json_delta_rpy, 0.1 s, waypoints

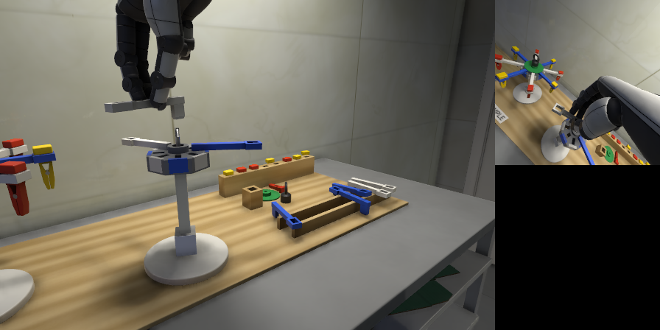R 528 388 302, 1 10 -100, 86 51 6, 6, tips 22 53 176, 34 80 177, 9 79 178, -15 61 80, -31 59 72. Base. Camera 64 407 329, 91 -31 -29, -33 -94 -2

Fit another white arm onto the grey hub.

{"arm": {"position": {"x": -3.6, "y": 15.5, "z": -0.8}, "rotation": {"roll": 1.5, "pitch": 0.4, "yaw": 2.8}, "grip": 0.00, "thumb": {"thumb_x": 1.9, "thumb_y": 18.3, "thumb_z": -6.4}, "index": {"index_x": -2.3, "index_y": -9.0, "index_z": -3.6}, "middle": {"middle_x": -0.8, "middle_y": -9.4, "middle_z": -4.2}, "ring": {"ring_x": -0.3, "ring_y": 0.5, "ring_z": -0.4}, "little": {"little_x": 1.2, "little_y": -1.0, "little_z": 0.6}}, "base": {"forward": 0.0, "left": 0.9, "turn_left": 0.0}}
